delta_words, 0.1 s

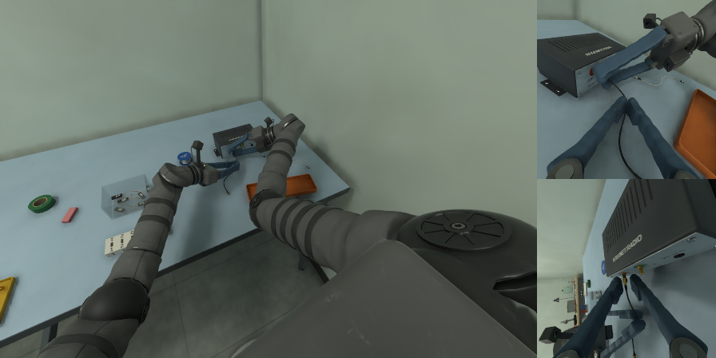R -139 531 657, -86 49 13, 51 82 25, 15. L -127 550 592, 62 41 67, 77 -14 -63, 0. Camera 577, 0 73 69, 100 0 0

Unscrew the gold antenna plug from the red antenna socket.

R left 1 near 1 tipnear 3 tipleft 7 close 6 L right 0 tipaway 0 open 1
